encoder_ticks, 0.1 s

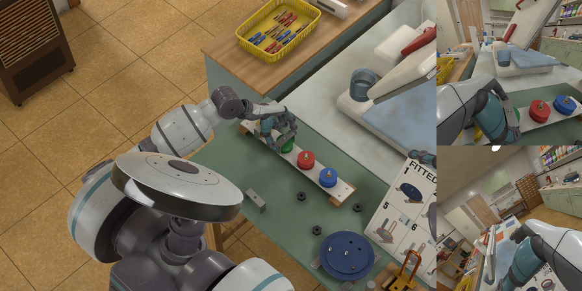R joints 58 75 -7 131 -110 62 -77, 619 -284 1386, 43 77 -47, 87 -50 -2, 119, tips 21 -14 152, 30 130 154, 6 130 155. L joints 34 38 -14 104 57 -60 26, 700 231 875, -2 -54 -84, -100 5 -1, 45, tips 22 -13 153, 21 -101 154, 9 -56 78. Torso joints 505. Camera -258 -520 2547, 39 44 -81, 68 -73 -6
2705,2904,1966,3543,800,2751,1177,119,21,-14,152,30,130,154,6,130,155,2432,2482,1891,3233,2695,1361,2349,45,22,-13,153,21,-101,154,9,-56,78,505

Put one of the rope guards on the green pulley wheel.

2705,2903,1966,3543,800,2751,1177,119,21,-14,152,30,130,154,6,130,155,2434,2484,1888,3230,2697,1359,2342,30,22,-33,151,23,-82,152,9,-56,78,505
